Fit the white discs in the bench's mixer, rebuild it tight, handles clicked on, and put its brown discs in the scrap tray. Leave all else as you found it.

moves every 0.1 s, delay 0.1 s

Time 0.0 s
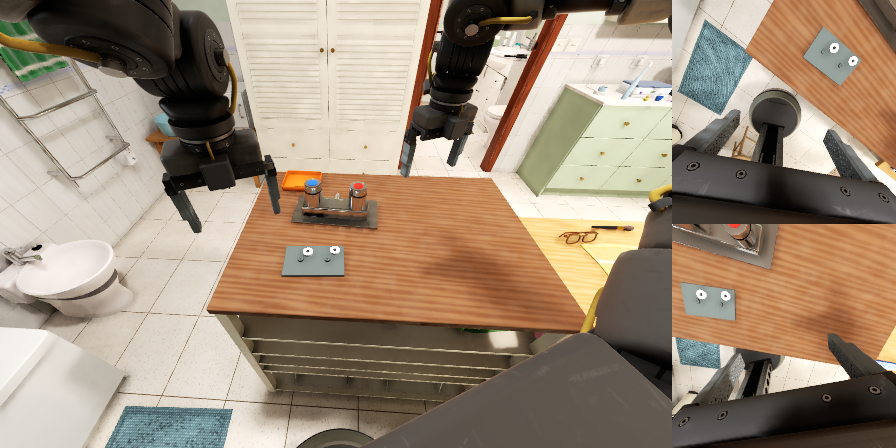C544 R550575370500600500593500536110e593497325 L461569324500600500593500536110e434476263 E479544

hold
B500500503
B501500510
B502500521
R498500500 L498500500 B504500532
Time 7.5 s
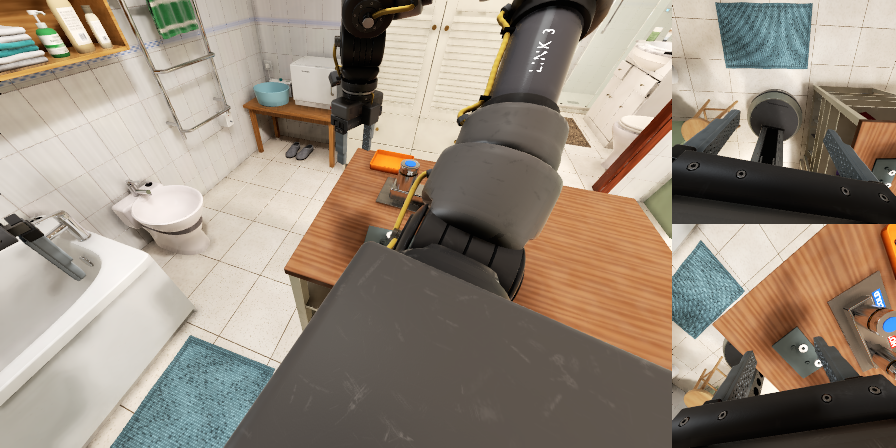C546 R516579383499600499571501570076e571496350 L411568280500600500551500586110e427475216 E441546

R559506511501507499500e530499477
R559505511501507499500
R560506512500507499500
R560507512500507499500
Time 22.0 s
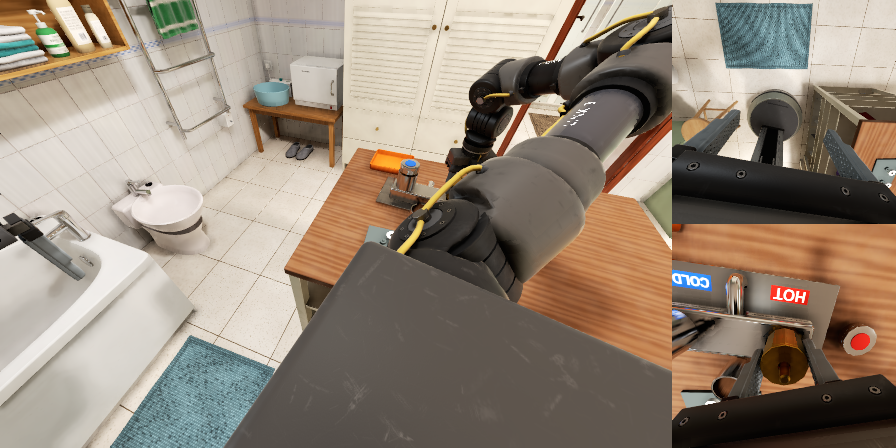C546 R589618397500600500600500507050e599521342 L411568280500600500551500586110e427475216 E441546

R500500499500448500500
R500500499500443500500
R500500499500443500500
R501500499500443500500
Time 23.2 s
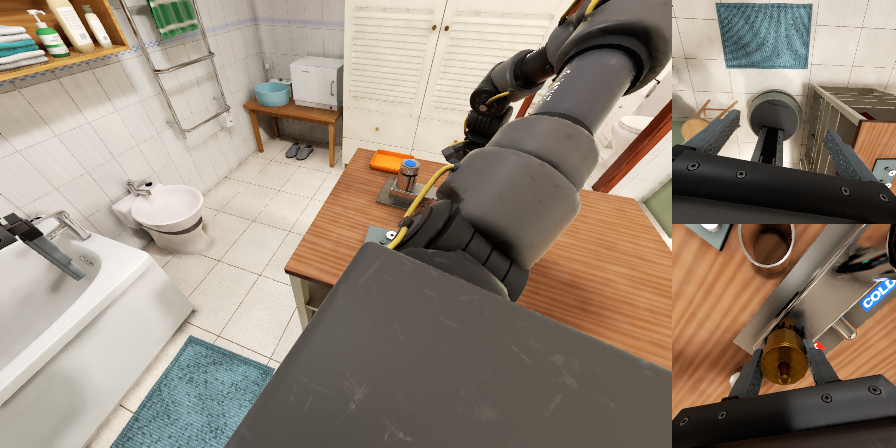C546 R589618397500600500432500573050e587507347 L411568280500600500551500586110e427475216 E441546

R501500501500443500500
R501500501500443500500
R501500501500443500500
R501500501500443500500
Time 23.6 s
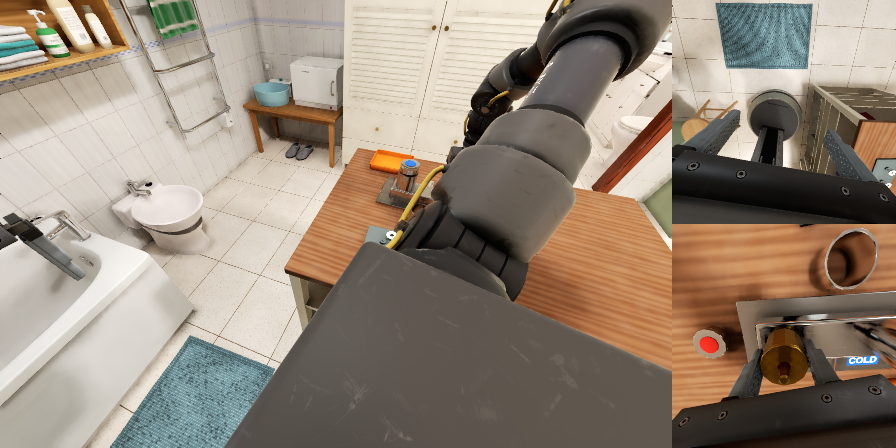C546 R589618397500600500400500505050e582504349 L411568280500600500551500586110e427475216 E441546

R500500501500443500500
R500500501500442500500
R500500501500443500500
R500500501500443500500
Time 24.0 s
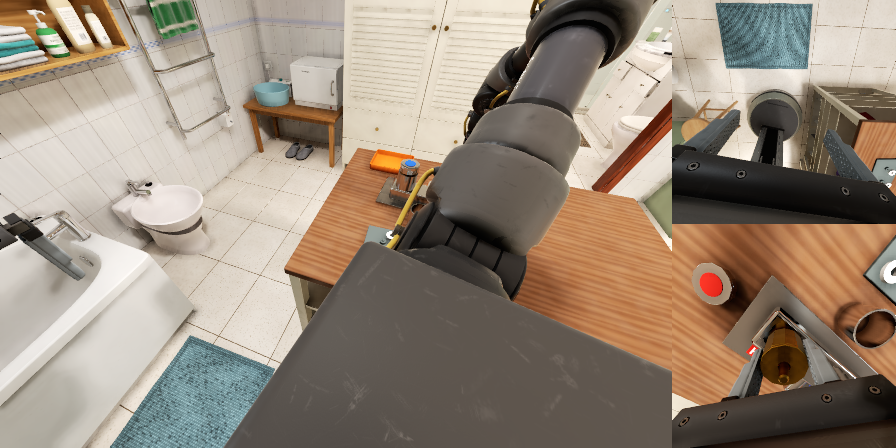C546 R589618397500600500425500434050e575501352 L411568280500600500551500586110e427475216 E441546

R500500501500443500500
R500500500500443500500
R500500500500446500500
R500500500500464500500
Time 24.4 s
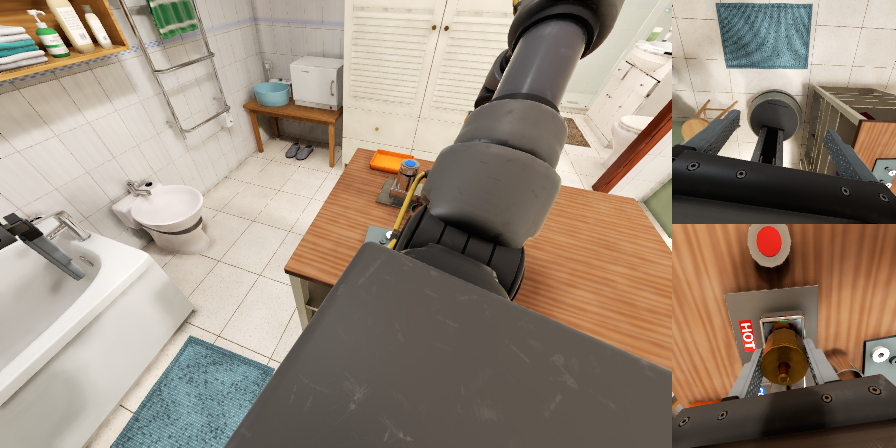C546 R589618397500600500493500400050e569500355 L411568280500600500551500586110e427475216 E441546

R499501500500485500500
hold
hold
hold
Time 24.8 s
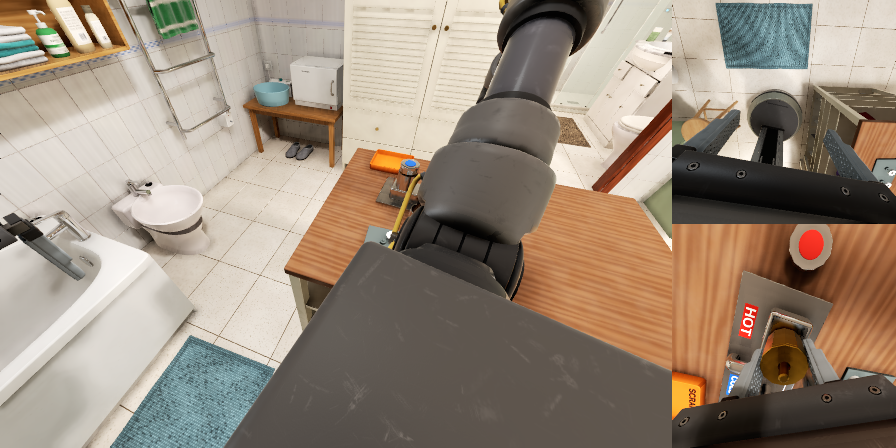C546 R589618397500600500515500401050e568500356 L411568280500600500551500586110e427475216 E441546

R499501500500500500510
hold
hold
hold
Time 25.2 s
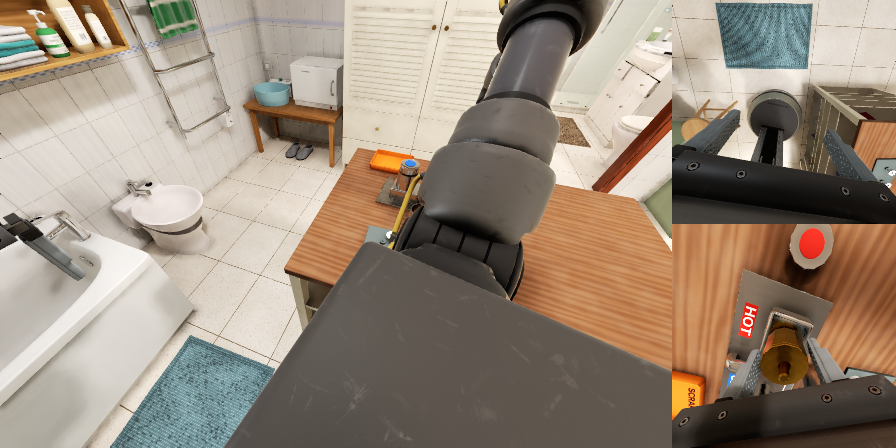C546 R589618397500600500515500401060e568500356 L411568280500600500551500586110e427475216 E441546

R501499499500512500500
R501499499500534500500
R500499500500551500500
R500500500500559500500
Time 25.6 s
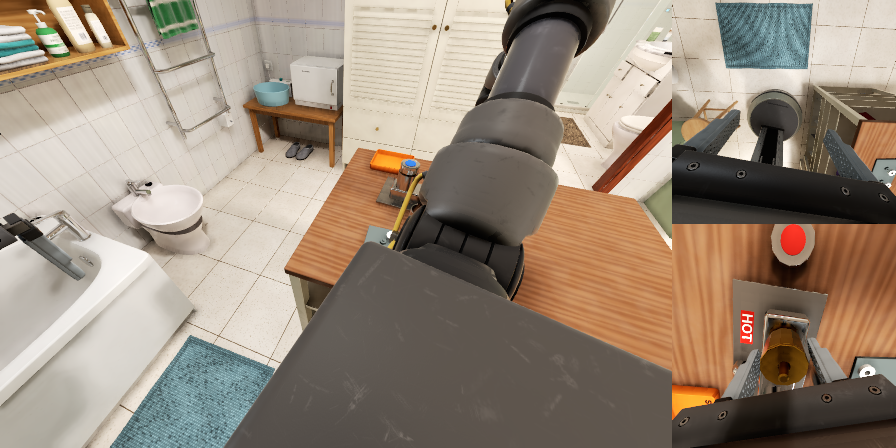C546 R589618397500600500477500403060e571501355 L411568280500600500551500586110e427475216 E441546

R500500500500559500500
R500500500500559500500
R500499500500558499500
R500499500500559499500
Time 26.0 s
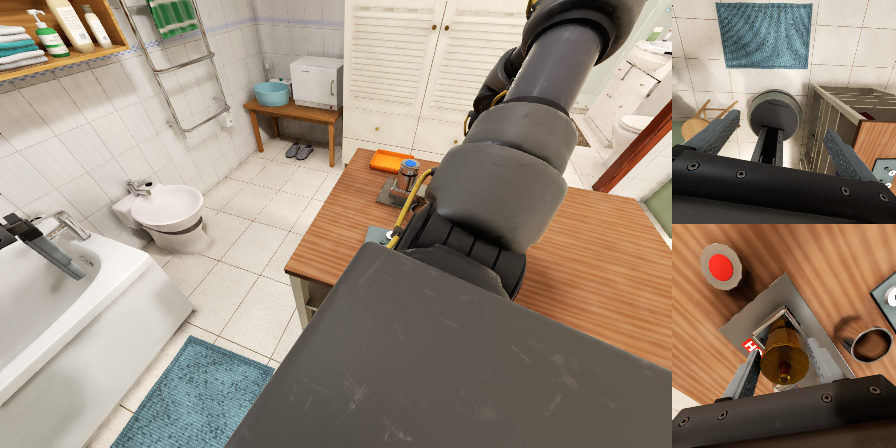C546 R589618397500600500414500449060e578502351 L411568280500600500551500586110e427475216 E441546

R500500500500559500500
R499500500500559500500
R500500499500559500500
R500500499500559500500
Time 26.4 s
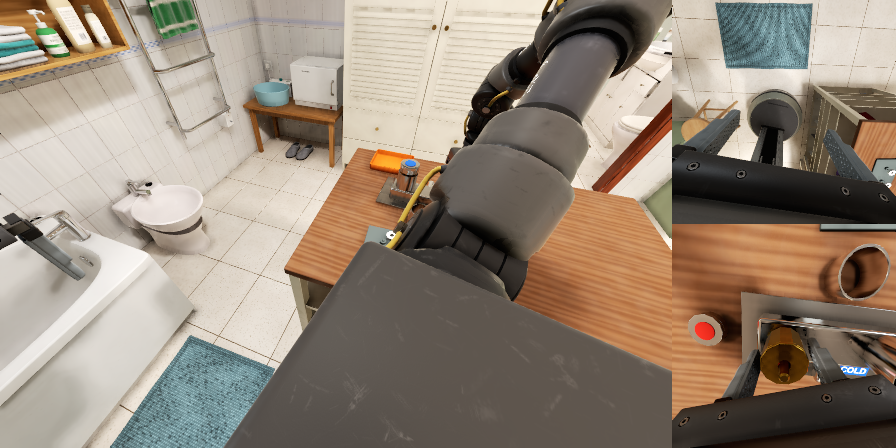C546 R589618397500600500404500527060e584505348 L411568280500600500551500586110e427475216 E441546

R500500499500559500500
R499500500500559500500
R500500500500559500500
R500500500500559500500
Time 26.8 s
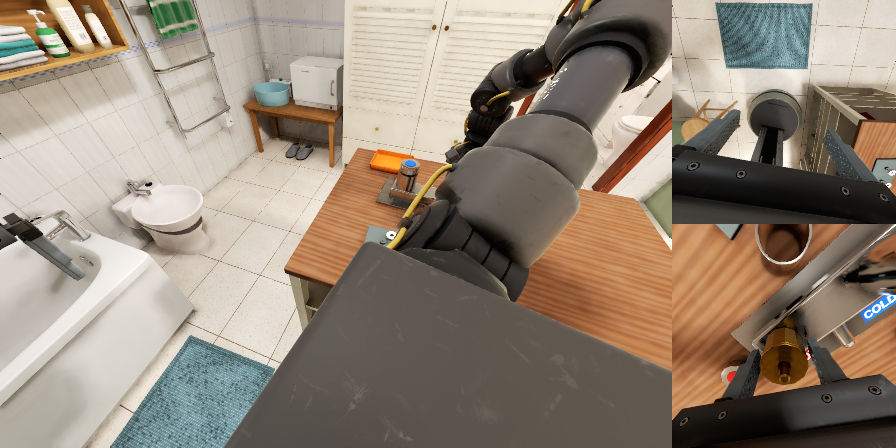C546 R589618397500600500452499588060e589509346 L411568280500600500551500586110e427475216 E441546

R500499500499559500500
R500499500499559500500
R500500500500559500500
R500501500500559499500
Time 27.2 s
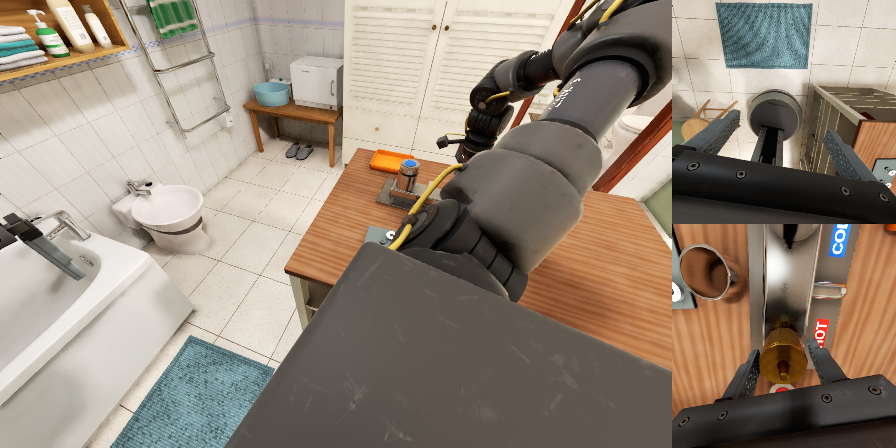C546 R589618397500600500530500595060e594513344 L411568280500600500551500586110e427475216 E441546

R500500499500559500500
R500499500500560500500
R499499500500559500500
R499500500499559500500
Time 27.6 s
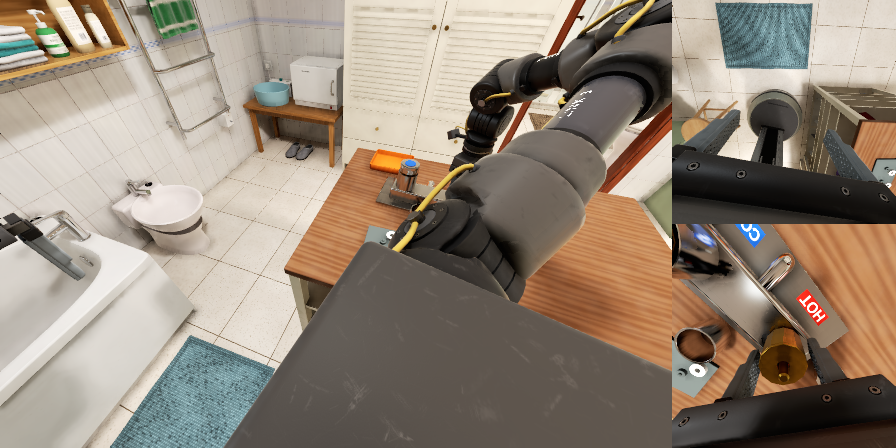C546 R589618397500600500590500544060e598518342 L411568280500600500551500586110e427475216 E441546

R500500500500559500500
R500500500500559500500
R500500499500547500500
R500500499500526500500
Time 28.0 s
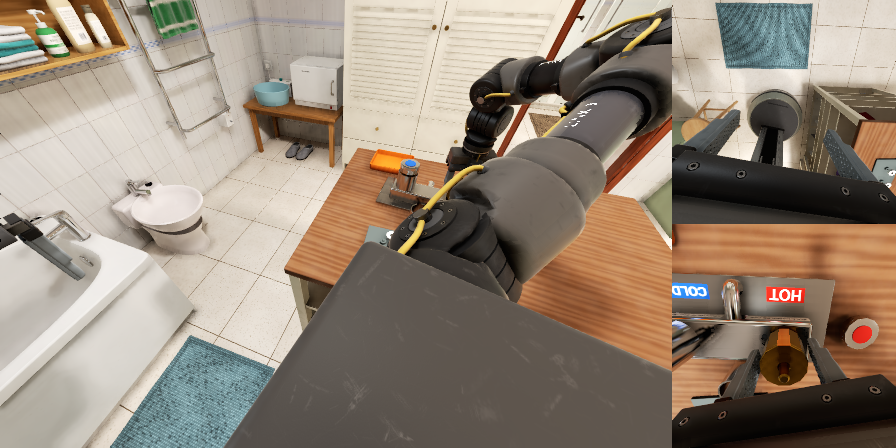C546 R589618397500600500595500470060e601523342 L411568280500600500551500586110e427475216 E441546

R500500499500508500500
hold
hold
R500499500500500500460
R500499500500500500460
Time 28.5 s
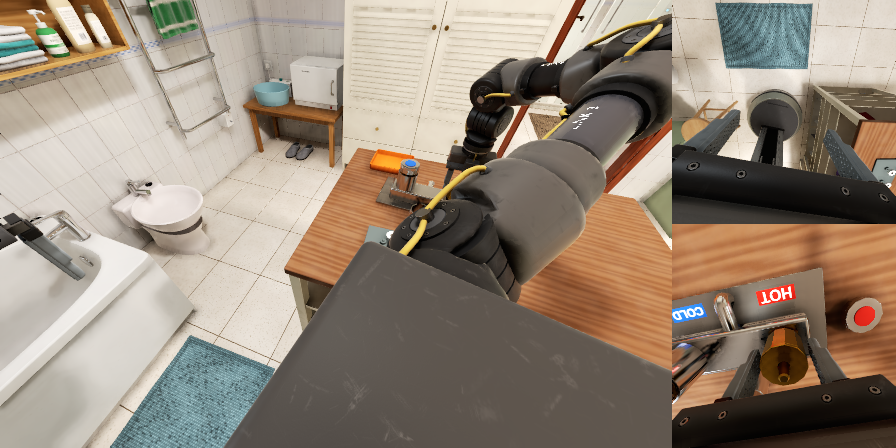C546 R589618397500600500593500463060e601524342 L411568280500600500551500586110e427475216 E441546

R500499500500500500460
R500500500500500500460
R500500500500500500490
R500500500500500500490
R500500500500487500490
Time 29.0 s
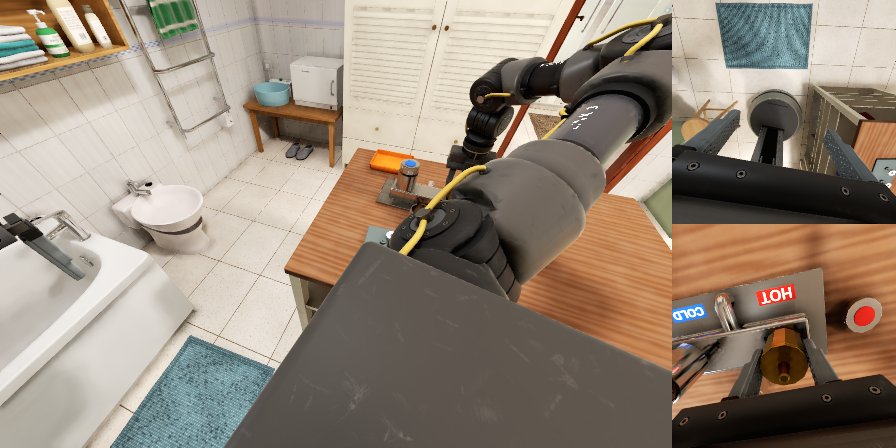C546 R589618397500600500593500463050e601524342 L411568280500600500551500586110e427475216 E441546

R500500500500465500500
R500500500500447500500
R500500500500439500500
R500500500500439500500
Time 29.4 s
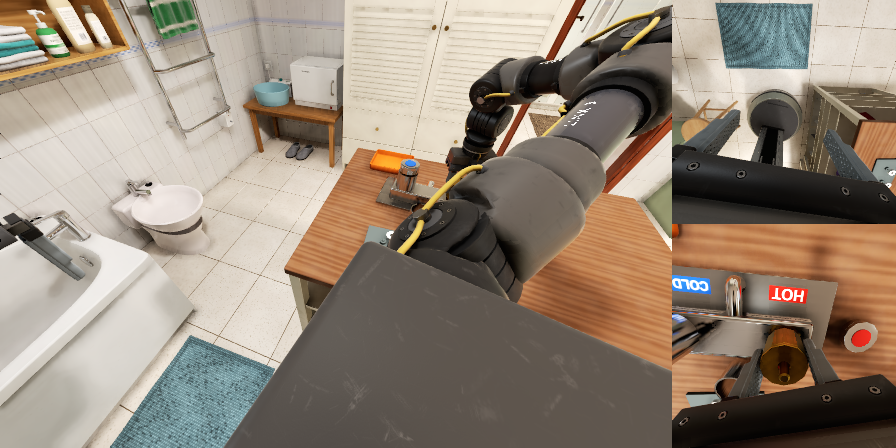C546 R589618397500600500599500512050e599520342 L411568280500600500551500586110e427475216 E441546

R500500500500439500500
R500500500500438500500e492489503
R500500500500438500500
R500500500500438500500
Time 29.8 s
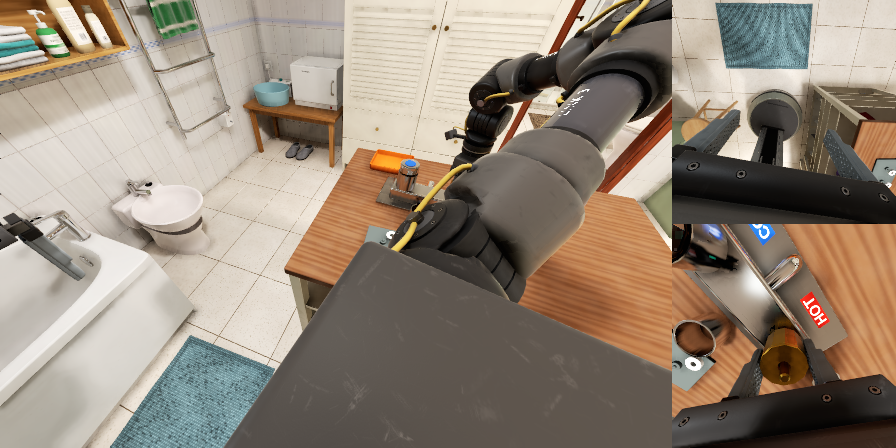C546 R589618397500600500558500582050e596515344 L411568280500600500551500586110e427475216 E441546

R501500500500439500500
R501500500500438500500
R501500500500439500500
R501500500500438500500
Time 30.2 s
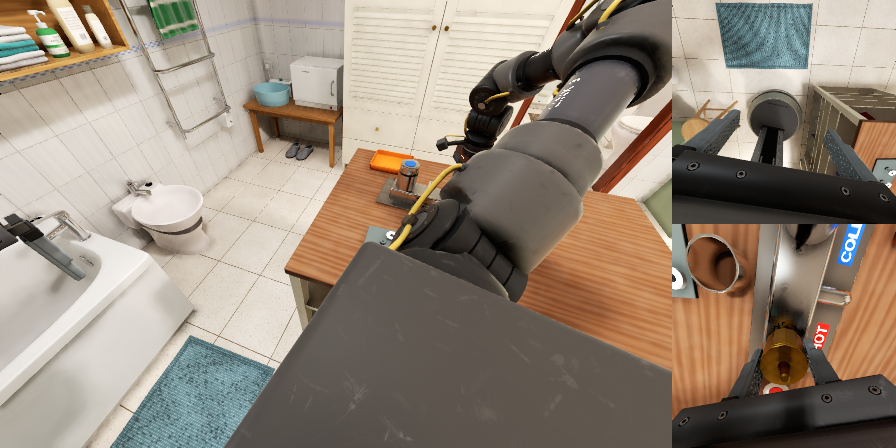C546 R589618397500600500479500598050e591510345 L411568280500600500551500586110e427475216 E441546

R501500500500438500500
R501500500500438500500
R500500500500438500500
R500500500500438500500
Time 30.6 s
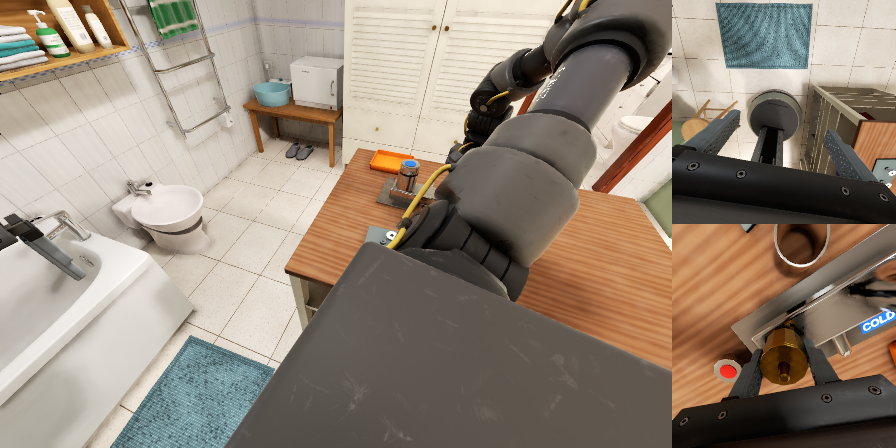C546 R589618397500600500413500549050e585506348 L411568280500600500551500586110e427475216 E441546

R500500500500439500500
R500500500500439500500
R500500500500439500500
R500500500500438500500
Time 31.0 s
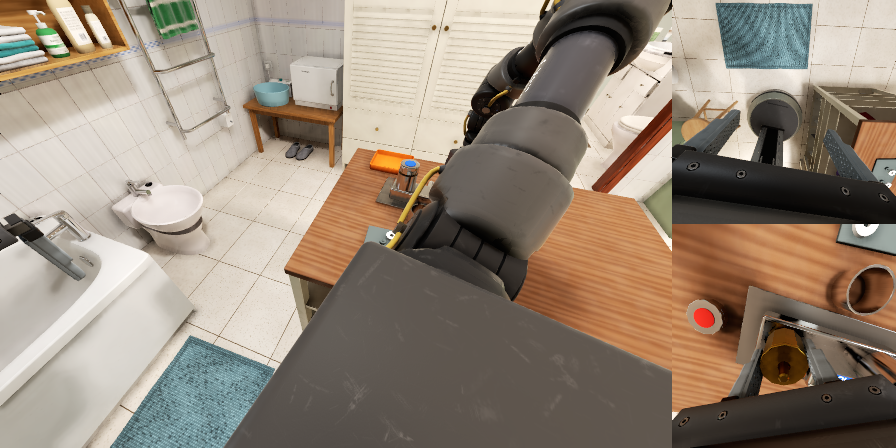C546 R589618397500600500405500468050e579503350 L411568280500600500551500586110e427475216 E441546

R500500500500439500500
R500500500500438500500
R500500500500438500500
R500500500500451500500
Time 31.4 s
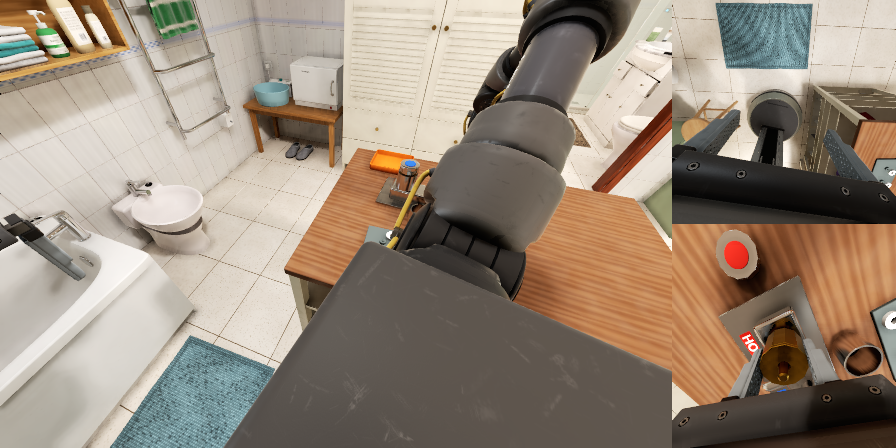C546 R589618397500600500460500408050e572501354 L411568280500600500551500586110e427475216 E441546

R500500500500474500500
hold
R500500500500499500500
hold
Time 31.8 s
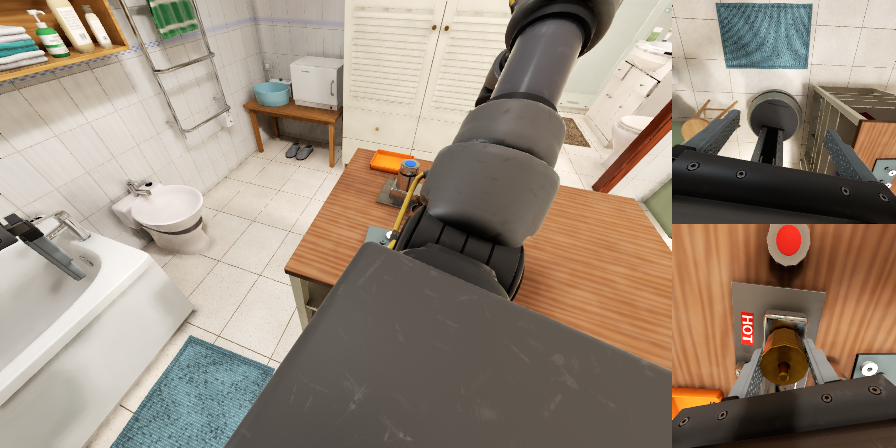C546 R589618397500600500493500400050e570500355 L411568280500600500551500586110e427475216 E441546

hold
R500500500500500500510
hold
hold
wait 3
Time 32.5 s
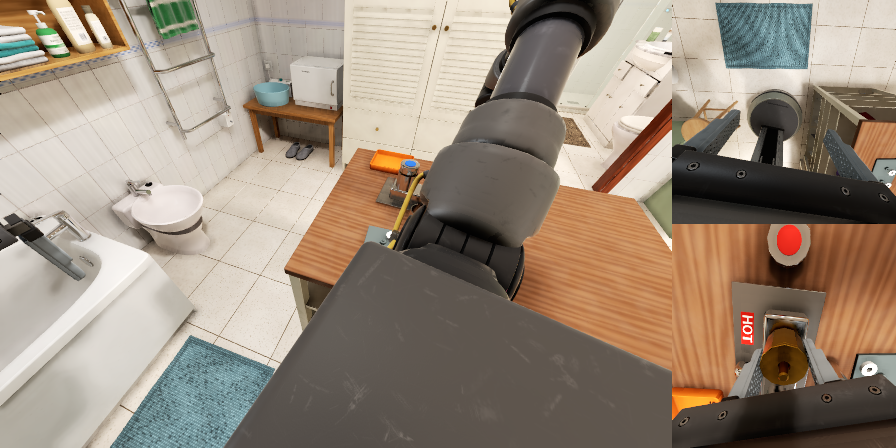C546 R589618397500600500493500400060e570500355 L411568280500600500551500586110e427475216 E441546

R500500500500504500500
R500500499500522500500
R500500499500543500500
R499500500500556500500
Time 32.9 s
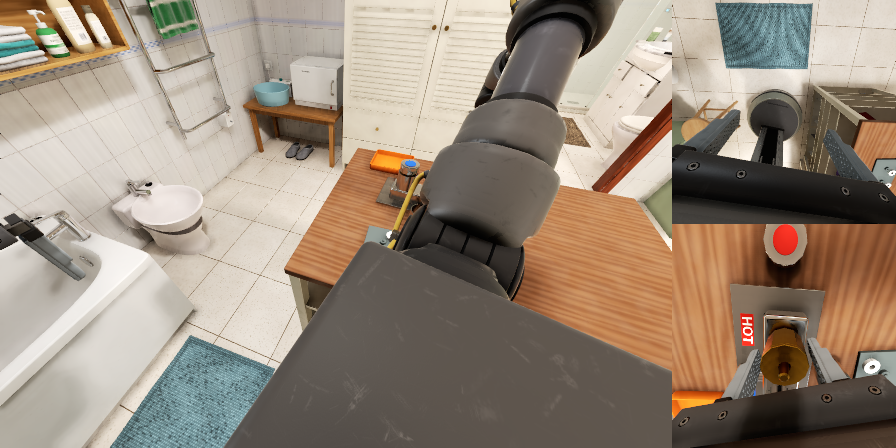C546 R589618397500600500475500403060e573501353 L411568280500600500551500586110e427475216 E441546

R500500500500560500500
R500500500500559500500
R500499500500559500500
R500499500500559500500
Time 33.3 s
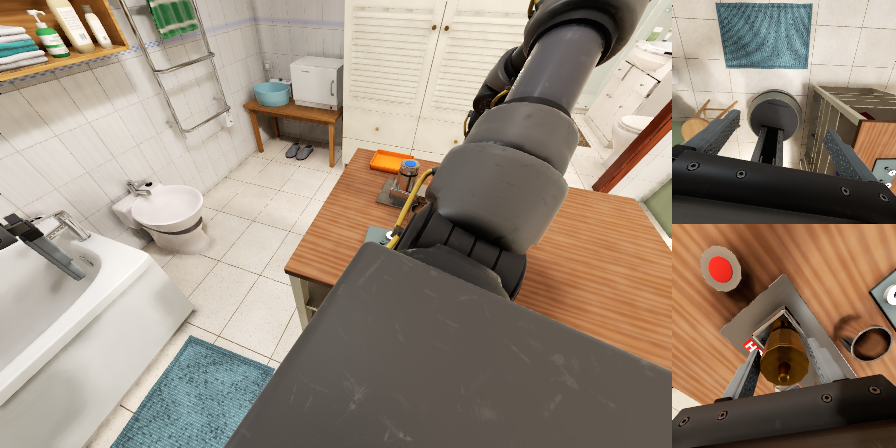C546 R589618397500600500413500450060e579503350 L411568280500600500551500586110e427475216 E441546

R500500500500560499500
R500500499500560499500
R500500500500559500500
R500500500500559500500
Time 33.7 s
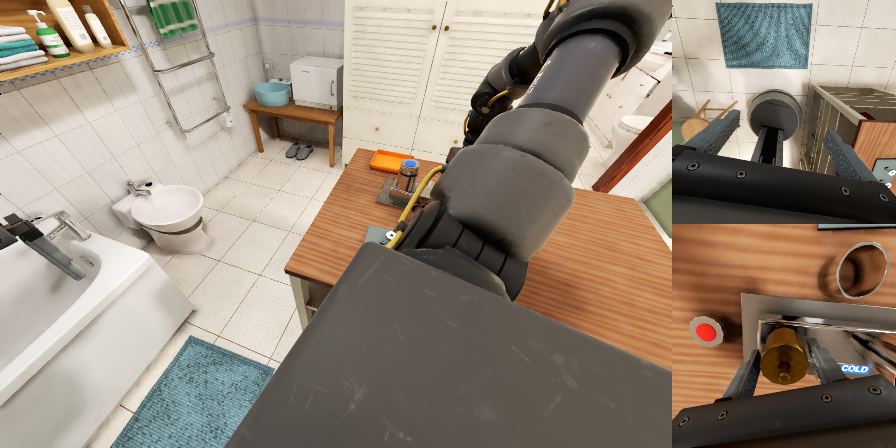C546 R589618397500600500404500529060e585506347 L411568280500600500551500586110e427475216 E441546

R499500500500559500500
R499500500500560500500
R500499500500559500500
R500500499500559500500
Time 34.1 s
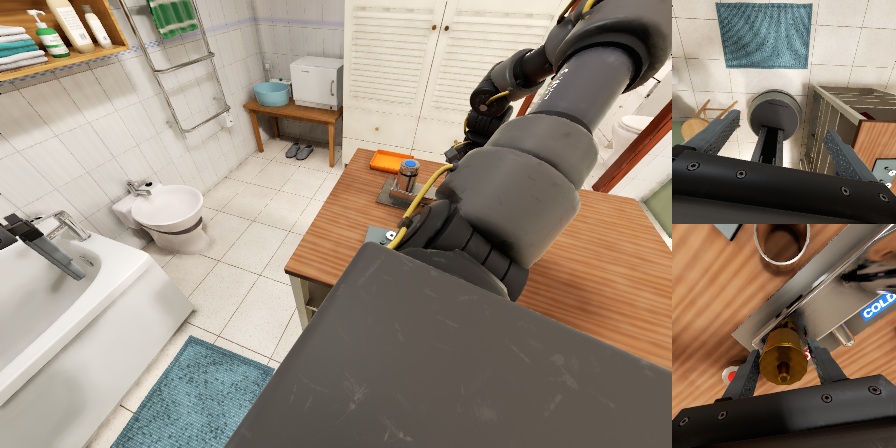C546 R589618397500600500454500589060e590510345 L411568280500600500551500586110e427475216 E441546

R500500499500560500500
R500500500500560500500
R500499500499559500500
R500500500499559500500
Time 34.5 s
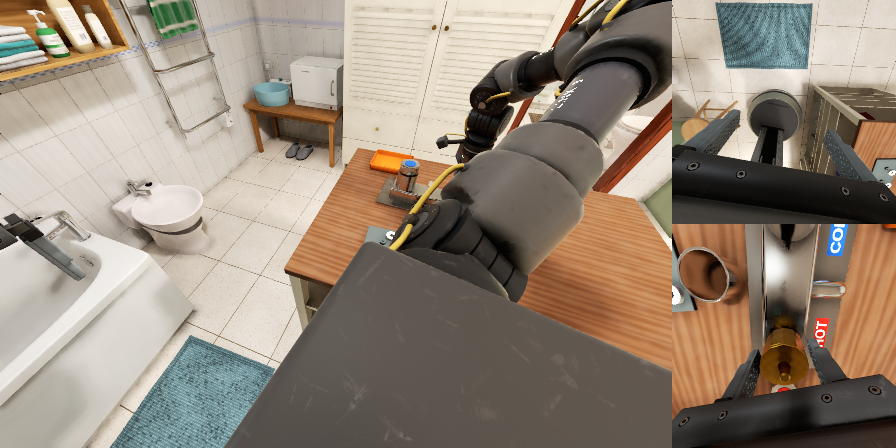C546 R589618397500600500532500595060e595514344 L411568280500600500551500586110e427475216 E441546

R500500500500559500500
R500500500500559500500
R500499500500559500500
R500500500500560500500
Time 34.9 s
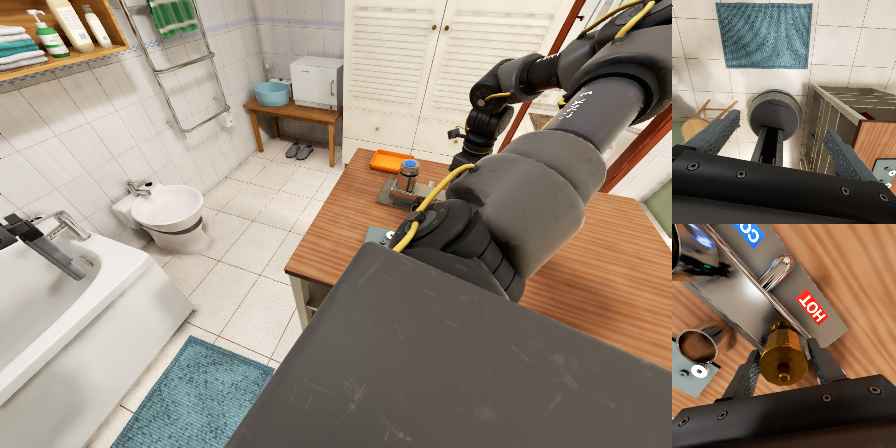C546 R589618397500600500591500542060e599519342 L411568280500600500551500586110e427475216 E441546

R499500500500559500500
R499500499500558500500
R499500500500555500500
R500500499500537500500
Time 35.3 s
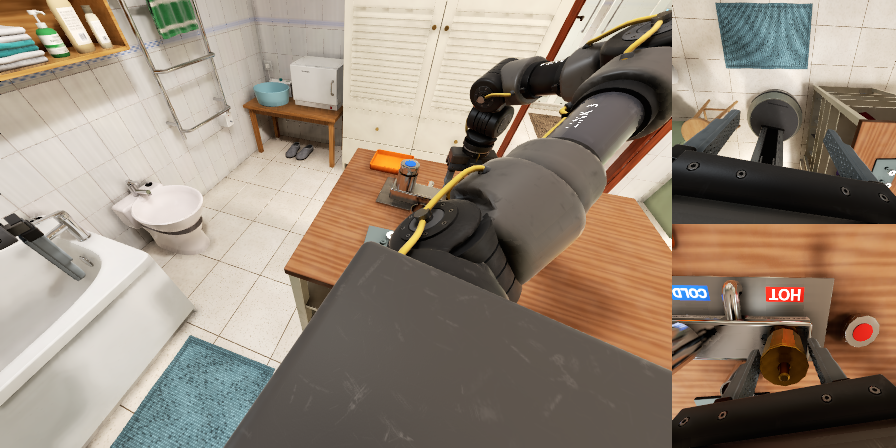C546 R589618397500600500593500464060e602524341 L411568280500600500551500586110e427475216 E441546

R500500500499516500500
hold
R500499500500500500500
hold
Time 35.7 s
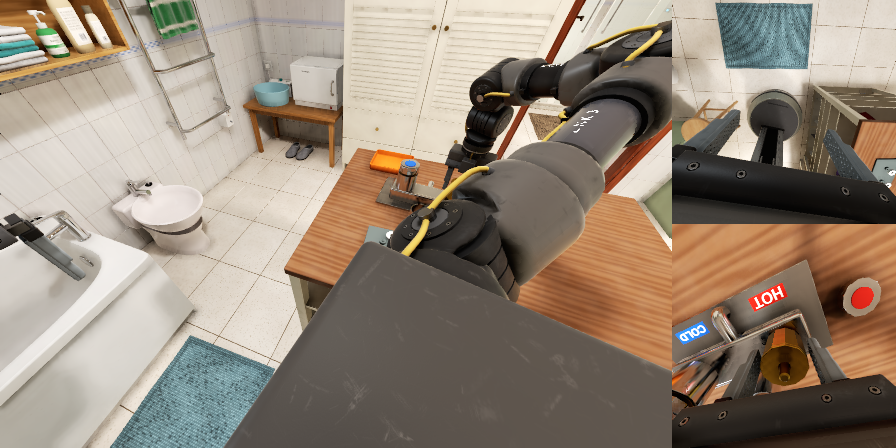C546 R589618397500600500583500444060e602525342 L411568280500600500551500586110e427475216 E441546

hold
R500500499500500500460
R500500500500500500460
R500500500500500500460
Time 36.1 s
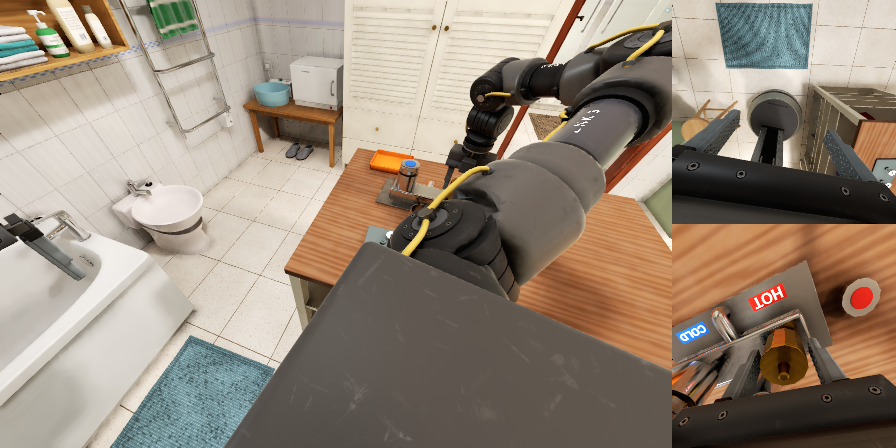C546 R589618397500600500583500444056e602525341 L411568280500600500551500586110e427475216 E441546

R500500500500500500460
R500500500500500500490
R500500500500500500490
R500500500500487500490
R500500500500465500500
